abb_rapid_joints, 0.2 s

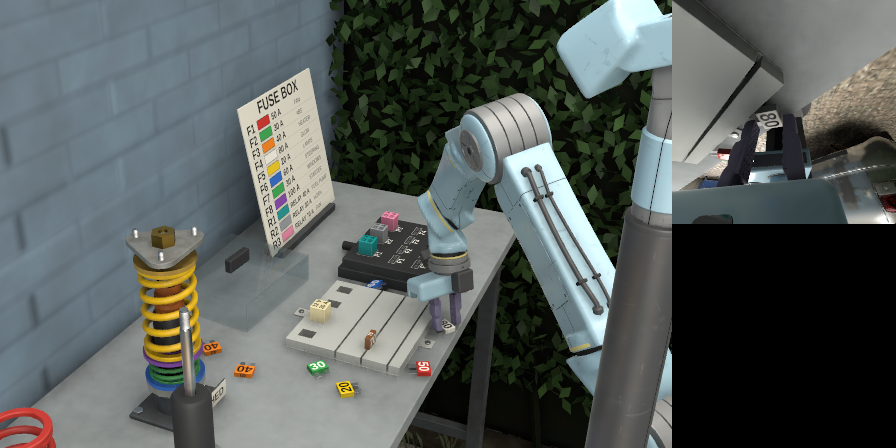R joints -10 42 -19 99 -4 63 141, 549 -30 19, -21 -2 -98, 13 -99 -1, 29. Torso joints 394. Base. Camera -517 670 819, 82 -37 -44, -41 -91 1
MoveAbsJ [-10.3,41.8,-19.2,99.4,-4.1,62.5,141.1], vmax, fine, tool0;
g_MoveTo 28.6;
Set_torso [393.8];
Set_base [0.0,0.0,0.0];

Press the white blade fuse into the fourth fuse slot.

MoveAbsJ [-10.4,41.8,-19.2,99.4,-4.1,62.5,141.2], vmax, fine, tool0;
g_MoveTo 17.6;
Set_base [-0.1,0.1,0.0];
